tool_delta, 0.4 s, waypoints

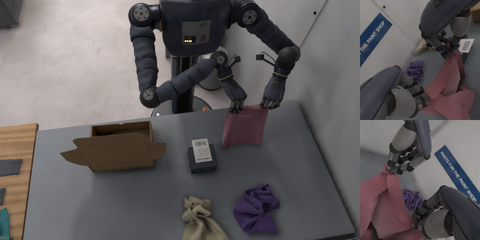R 262 940 595, 4 95 -31, 66 -26 -71, 0, tips 14 39 125, 22 53 127, 4 55 126, -13 47 122, -28 49 109. L 388 938 613, 1 100 -9, 41 7 91, 0, tips 17 -42 125, 20 -51 124, 8 -51 127, -13 -47 122, -28 -49 109. Base. Camera 1196, 2 87 49, 100 -3 0

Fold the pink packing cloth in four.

R484512467495496501500t505537481i497476489m501489495r500500500l500500500 L498487463503498501501t502467482i499513493m497513493r500500500l500499500 B500500500
